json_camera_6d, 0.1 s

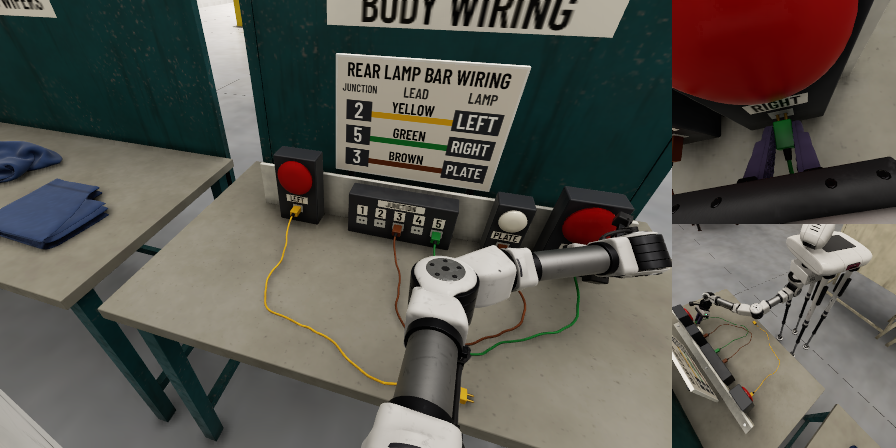R 548 94 761, 20 20 96, 96 18 -23, 21. Base. Camera 604, 0 -79 -62
{"arm": {"position": [0.548, 0.094, 0.761], "rotation": [0.221, -0.963, 0.153, 0.955, 0.182, -0.234], "gripper": 0.021}, "base": [0.000, 0.000, 0.000]}

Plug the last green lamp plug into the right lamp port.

{"arm": {"position": [0.550, 0.090, 0.766], "rotation": [0.219, -0.964, 0.152, 0.955, 0.180, -0.234], "gripper": 0.000}, "base": [0.000, 0.000, 0.000]}
